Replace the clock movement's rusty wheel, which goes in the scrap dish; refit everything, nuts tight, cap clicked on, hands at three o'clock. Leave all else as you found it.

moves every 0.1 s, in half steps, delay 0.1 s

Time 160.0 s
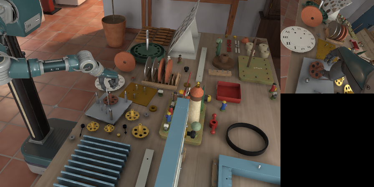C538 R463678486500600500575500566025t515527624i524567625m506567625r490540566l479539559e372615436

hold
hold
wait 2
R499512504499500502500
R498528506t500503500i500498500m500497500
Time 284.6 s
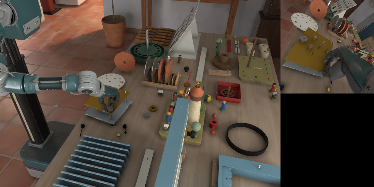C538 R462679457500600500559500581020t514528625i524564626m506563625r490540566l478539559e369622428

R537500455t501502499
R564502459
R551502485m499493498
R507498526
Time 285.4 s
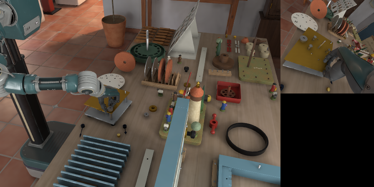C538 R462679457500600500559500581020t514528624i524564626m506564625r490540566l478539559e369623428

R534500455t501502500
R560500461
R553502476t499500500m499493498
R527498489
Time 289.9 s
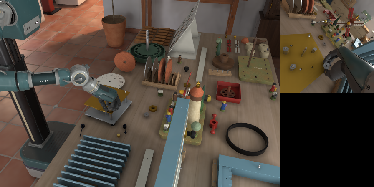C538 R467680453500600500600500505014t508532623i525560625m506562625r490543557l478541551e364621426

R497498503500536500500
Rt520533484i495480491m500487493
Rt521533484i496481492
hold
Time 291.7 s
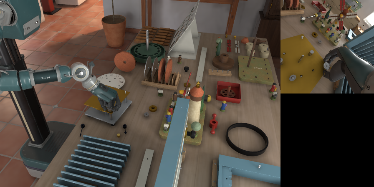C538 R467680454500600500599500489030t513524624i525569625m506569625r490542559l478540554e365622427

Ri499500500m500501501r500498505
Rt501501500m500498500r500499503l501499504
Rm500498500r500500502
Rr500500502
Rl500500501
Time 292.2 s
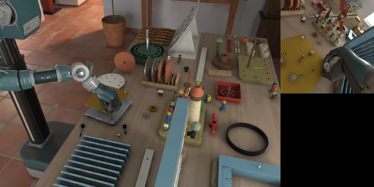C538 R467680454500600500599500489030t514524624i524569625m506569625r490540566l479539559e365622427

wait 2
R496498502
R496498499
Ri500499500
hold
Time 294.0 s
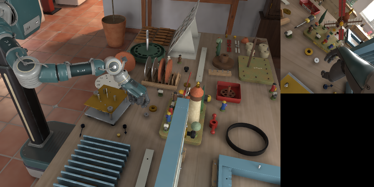C538 R505683463499600501596502471033t515523624i524571625m506571625r490540566l479539560e399626449

R528550510
R509546502
R500532500
R497516503
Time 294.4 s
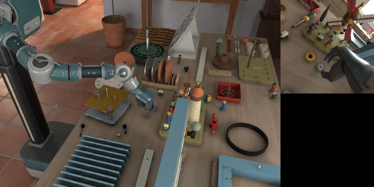C538 R508691464499600500595501470034t515523624i524571625m506571625r490540566l479539560e403629456

hold
hold
hold
hold
R500514503
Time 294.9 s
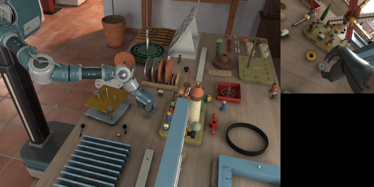C538 R508692464500600500595500470034t515523624i524571625m506571625r490540566l479539560e403630456

R501530506500502500500t500502500i500497500m500497500
R501536506t500505500i500495500m500495500
R499532504i500495500
R497518503t500504500i500495500m500495500
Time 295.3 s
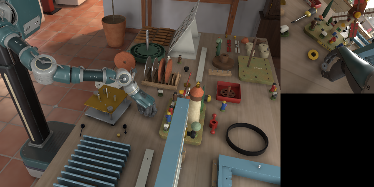C538 R508699464499600500595501469025t515526624i524567625m506567625r490540566l479539560e404632460

R497504503t500503500i500495500m500495500
Rt500503500i500495500m500495500
Rt500499500i500499500m500495500
Rm500495500
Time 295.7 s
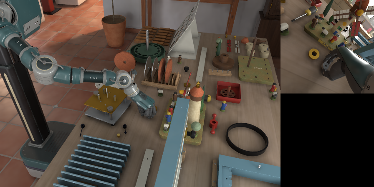C538 R508700464500600500595500469021t515527624i524564626m506561626r490540566l479539560e404633460

Rt500502500i500497500m500499500
Rt500508499i499495499m500500499r500500499l500500499
Rt501512497i499493498m500498498r500500497l501500497
Rt501513497i499493498m500495498
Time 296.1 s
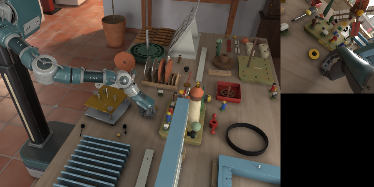C538 R508699464500600500595500469018t515529624i524563626m506561625r490540565l479539558e404633460

Rm500495498r500500497l501501497
Ri499492498m500495498r500500497l501500497
Rl500500498
Rr500500497l500500498
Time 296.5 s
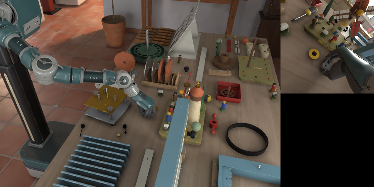C538 R508699464500600500595500469017t515529624i524563626m506560625r490540561l479539555e404633460

R497498503
R497482503t502512497r500501497l500501498
R496460505500498500500
R492440506501492498500
R486432511500482500500r500501499l500501499e485472465
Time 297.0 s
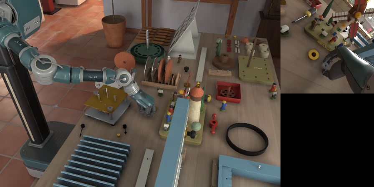C538 R508694465500600500596500471017t515529624i524563626m506560625r490541558l479540552e402631456

R471438523500462500500
R458448535500442500500
R449458543502428501500r499501499l500501499
R446462547502422501500
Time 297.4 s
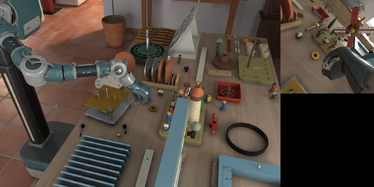C538 R501682470500600500600500503017t515529624i524563626m506560625r490541557l478541552e395626446

R446464547502422501500
R446466547502422501500
R449466543503426500500
R454470540503436500500e501490496
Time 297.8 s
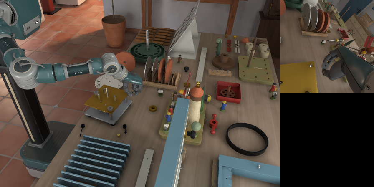C538 R490675479500600500582501557017t515529624i524563626m506560625r490542556l478542551e391625442

R465478531500452500500
R476484519500468500500
R488492511502484501500
hold
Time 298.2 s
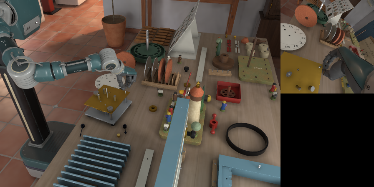C538 R483671484500600500560500580017t515529624i524563626m506560625r490542556l478542551e392624442

R497498503
hold
hold
R499500502t503512497r500501499
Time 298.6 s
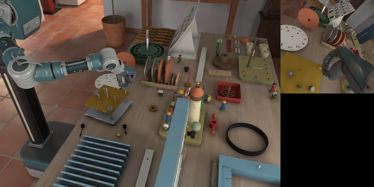C538 R483671484500600500559500581017t515529624i524563626m506560625r490542556l478542551e392624442

R499504502
R499508502
R497510503
R497510503
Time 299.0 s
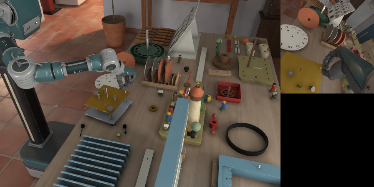C538 R483672484500600500559500580017t516529624i524563626m506560625r490543556l478542551e392624442

R499510504
R500510503
R497510503
R497510503
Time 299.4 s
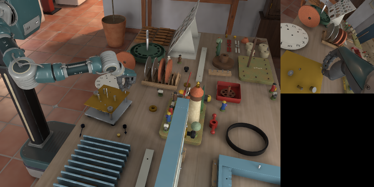C538 R483675484500600500559500580017t516529624i524563626m506560625r490543556l478542551e392626443

R497510503
R497510503
R499510502
R499510502
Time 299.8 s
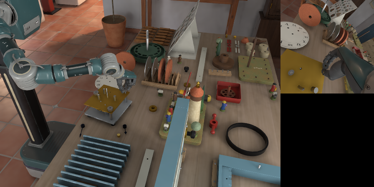C538 R483677484500600500559500580017t516529624i524563626m506560625r490543556l478542551e392627443

R497510503
hold
hold
R496500502
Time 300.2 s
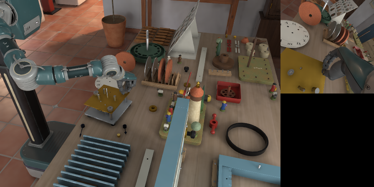C538 R483679484500600500559500580017t516529624i524563626m506560625r490543556l478542551e392627443

hold
Rt502509498i499493498m500497499
Rt501503500i500498500m500499500
Rt500499500i500501500m500501500
Rt500499500i500501500m500501500
Rt500498500i500502500m500502500
Rt500497500i500502500m500502500
Rt500495500i499506500m500507500r500499501l500499501
Rt500498500i499504499m500507500r500499502
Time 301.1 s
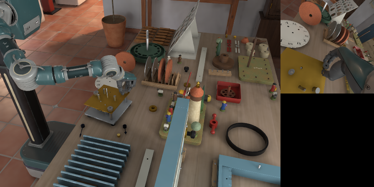C538 R483679484500600500559500580026t515525625i524567626m506565625r490543556l478542551e391627443

Rr500500505l501498505
Rm500501500r500499504l501499503
R503498500r500498507l501499506
R520496488i500499500r500499505
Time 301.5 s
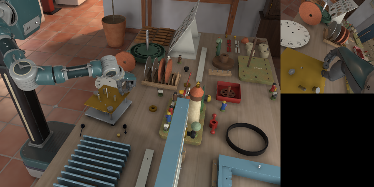C538 R483679484500600500559500580030t515524625i524569625m506569625r490540563l479540557e392627443

R533496478r500500504l500499504
R524496483r500500502
hold
R499498502498500499500
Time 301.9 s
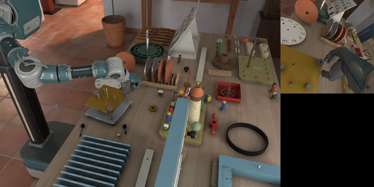C538 R488678481499600500559500581029t515524625i524569625m506569625r490540566l478539560e395627446

Rt500504500i500497500m500497500
Rt500505500i500495500m500495500
Rt500503500i500499500m500499500
R497498503t500507498i500497499m500497499r500500499l501500499
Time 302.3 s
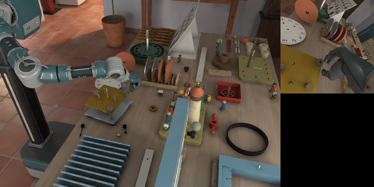C538 R488679481500600500559500580022t515529625i524565625m506566625r490540566l478539560e395627446

R495498506t500502500i500499500m500499500r500500501l501500500
R486498527t500505498i500497499m500497499r500500499l501500499
R470498546t500507498i499496499m500496499r500500497l500500498
R449500543t500498500i500500501m500500501r500500501l500500501
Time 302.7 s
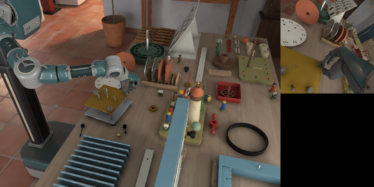C538 R484678485500600499560500580017t506530623i523561624m506562624r490540564l479539558e393627445

R436500531t506499501m500501501r500500501l500500501
R466498501t509503501i500502501r500500502e478498482
R516498461t504502501e510490503
R555500455t501501500
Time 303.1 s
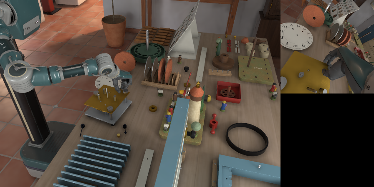C538 R480678485500600500559500581021t515530625i523564626m507569627r490540566l479539559e389627441

R564502469
R528500507m499496499
R479498545t499500500i500498499m500499500
R444496547
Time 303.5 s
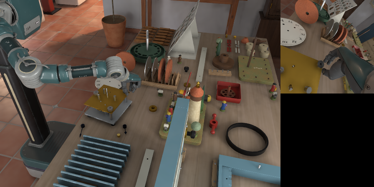C538 R485679485500600500560500580022t508526625i523563625m506563625r490540566l479539559e394627445

R433498531t504501500
R467498496t508506499
R519500458
R555500455t500501500
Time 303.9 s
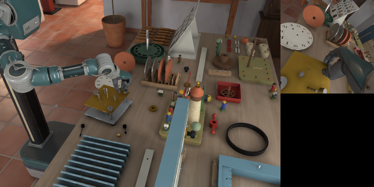C538 R480678485500600500559500581021t516531624i524563625m507569627r490540566l479539559e389628442

R564502469m499494498
R526502509t499499500e526492519
R478498546
R444496547
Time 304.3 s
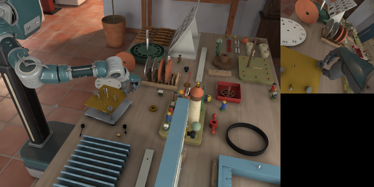C538 R486679485500600500559500580020t511528624i524564625m507564625r490540566l479539559e394627445

R435496529
R470498496t507506500
R519500458t502503500
R554502456t500501500
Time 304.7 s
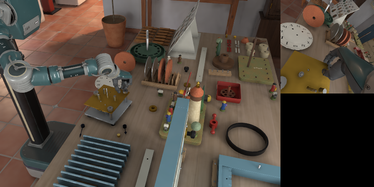C538 R480678485500600500559500581021t515530624i524564625m507569627r490540566l479539559e389627441

R564504469
R526500509m499496499
R478498546m500499500
R444496547e466502472
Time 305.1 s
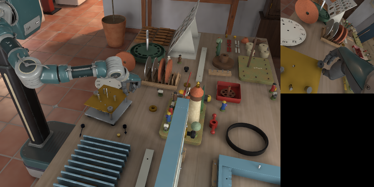C538 R484679485500600500560500580022t508526624i524564625m506563625r490540566l479539559e394627445

R435498529m500501500e458500466
R470498496t508506500e478500482
R519500458t503502500e509496505
R554500456t501500500
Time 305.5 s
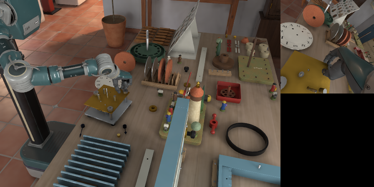C538 R480678485500600500559500581021t516530624i524564625m507570627r490540566l479539559e389627441

R564502469t499500500m499494498
R526502509m500496499
R478498546m500499500
R444496547
